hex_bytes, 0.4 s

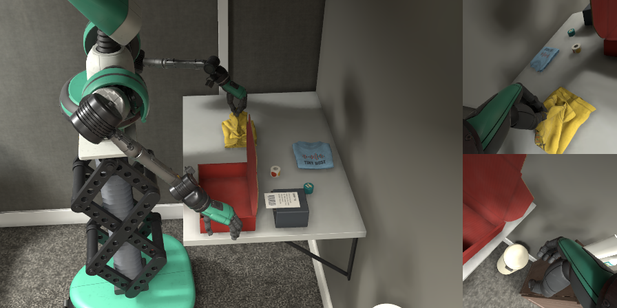R -29 1222 1213, 0 100 0, 100 0 9, 50, tips 15 14 125, 21 79 125, 4 79 125, -13 80 121, -28 82 109. L 22 1273 1934, 0 100 -1, -97 0 24, 0, tips 16 -41 124, 22 -51 126, 4 -45 124, -13 -47 122, -27 -49 110. Base. Camera 1381, 0 61 79, 100 0 0

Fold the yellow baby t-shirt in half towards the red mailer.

80080080080080080079C80080080080080080080080080080080080080080080080780D7E78098178EFFFF800800800800800800800800800800800800800800800800800800
